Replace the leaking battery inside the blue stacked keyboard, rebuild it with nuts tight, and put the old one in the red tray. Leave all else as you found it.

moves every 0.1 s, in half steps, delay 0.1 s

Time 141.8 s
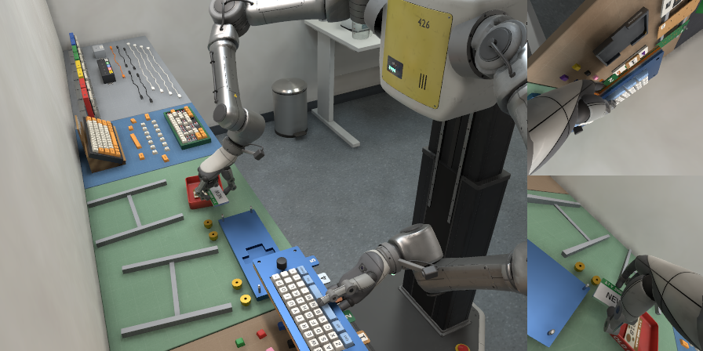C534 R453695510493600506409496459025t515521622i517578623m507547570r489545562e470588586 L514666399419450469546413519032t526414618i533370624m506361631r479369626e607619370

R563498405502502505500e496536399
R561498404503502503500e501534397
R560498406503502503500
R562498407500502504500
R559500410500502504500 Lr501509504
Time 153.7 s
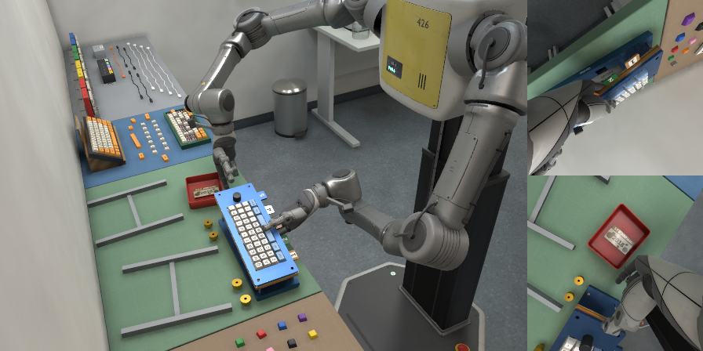C534 R461687515522560423483580558052t511504633i516598635m507547580r489544571e485607614 L487679468421454460549413503032t526414617i533370624m506361631r478369626e572660418

R507496488 L503502499501500503500
R509496489 L503504499r501509504
R508498490 L503502499t505479478
R508498492 L503502499
R504498495 L503502499
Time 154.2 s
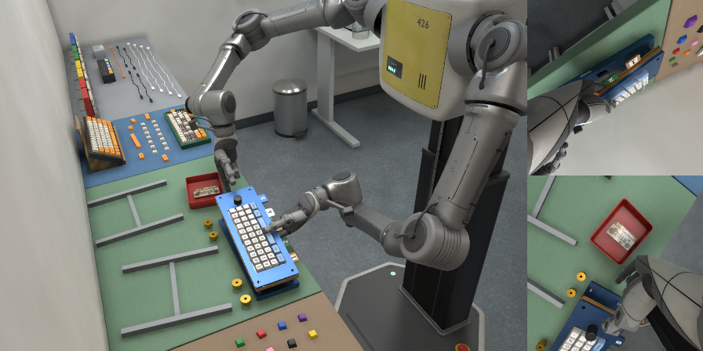C534 R462687512522560423483580558052t511504633i516598635m507547580r489544571e484608612 L488681468421453460550413503032t526414617i533370624m506361631r479369625e573660418

R503498497 Lt505480478r501509505
hold
Li497521509
hold
hold
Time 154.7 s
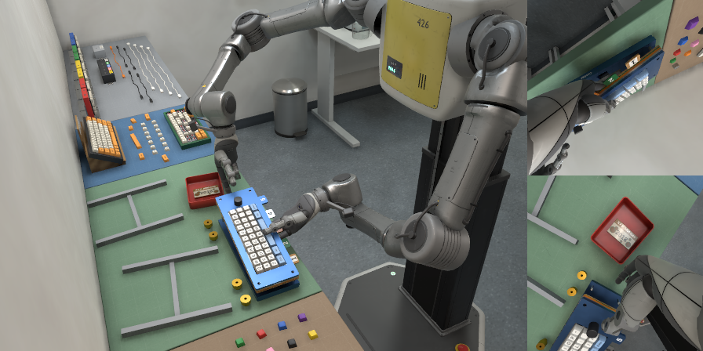C534 R462687512522560423483580558052t511504633i516598635m507547580r489544571e484608612 L488681468421453460550413503032t526414617i533370624m506361631r479369626e573660418

R508498486 L500498500
R515498469 L500500500
R521498455 L501502498i497521508
R522498451 L503502499i497521508r500510505
R520498452 L503502499t505480479
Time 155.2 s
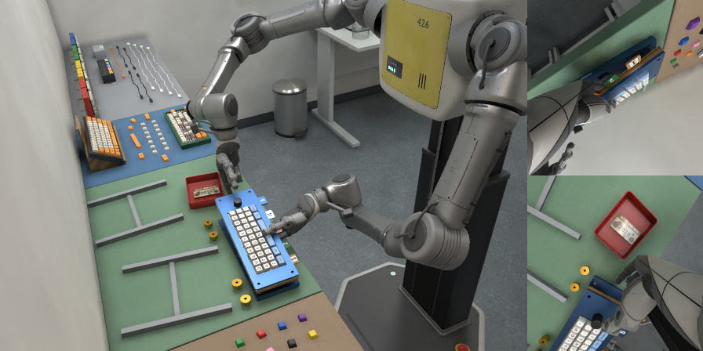C534 R464687507522560423483580557052t511504633i516598635m507547580r489544571e483609608 L487682468421453460550413503032t526414618i534370625m506361631r479369625e573660419

R517496459 L502502501
R514492471 L502500501
R509490482 L502498501
R506488492 L502498501r500510504
R505488498
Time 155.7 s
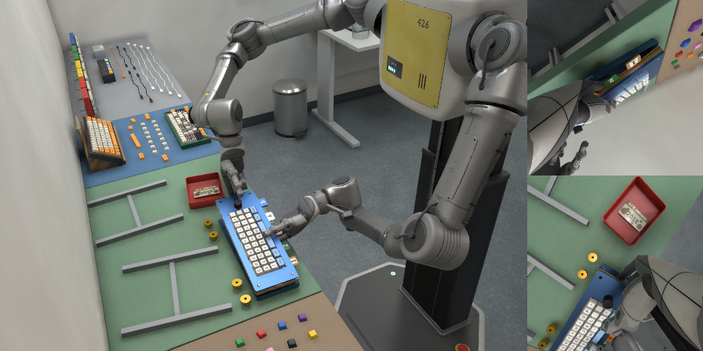C534 R467687498522560423483580558052t511504633i516598635m507547580r489544571e480611601 L487684468421453460550413503032t526414618i533370625m506361631r479369626e573661419

R504490500 Li497520507
hold
Ri500498500
Li497519507
Ri500497500 Lt505480479i497516507m500497499r500506503
Li499507504m500489494r499496498
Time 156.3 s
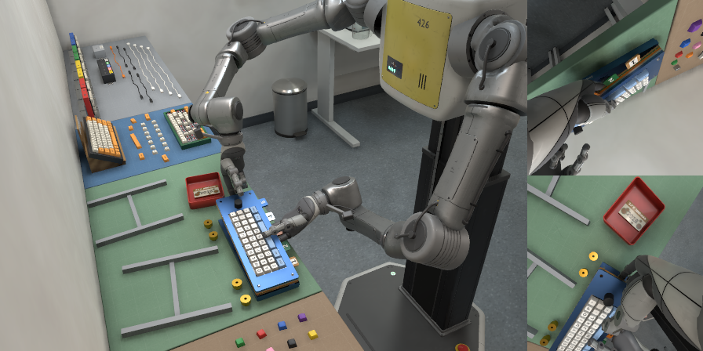C534 R468685497522560423483580557052t511504633i516599635m507547580r489544571e480611601 L487684468421453460550413503032t526414618i533371625m506361631r479370626e573661419

Li499501501m500487492r499491495
Ri500496501 Li499500500r498490494
Li499500500r499492494
Ri500494501 Li499500500r499494496
Ri500493501 Li500499500r499496497
